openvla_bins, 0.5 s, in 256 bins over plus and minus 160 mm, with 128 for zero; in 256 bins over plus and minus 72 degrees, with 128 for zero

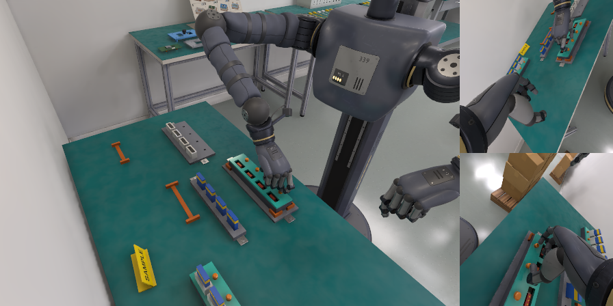R 129 89 818, -4 73 68, 55 58 -60, 32, tips 15 16 108, 15 81 112, 6 44 74, -10 40 66, -21 39 60. L 351 122 582, 0 77 64, 100 1 -2, 27, tips 15 -18 124, 15 -76 125, 7 -43 74, -10 -40 66, -21 -39 59. Base. Camera 646, 1 -77 -64

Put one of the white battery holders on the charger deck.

129 115 117 128 128 128 74 129 129 126 129 120 124 128 128 128 128 128 128 128 128 128 128 128 128 128 128 128 72 128 128 128 128 128 128 128 128 128 128 128 128 128 128 128 128 128 128
